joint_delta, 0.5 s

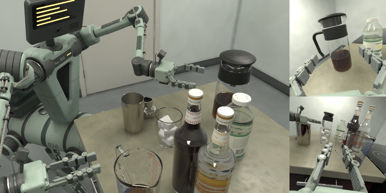R joints 136 36 129 74 96 108 -128, 565 -535 1016, 74 68 0, 68 -74 0, 33. L joints 115 9 -114 91 -161 69 -71, 758 -72 1055, 100 -7 0, -7 -100 0, 116. Torso joints 252. Camera 859 -939 1529, -29 79 -54, 94 34 -1

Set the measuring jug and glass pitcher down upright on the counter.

done
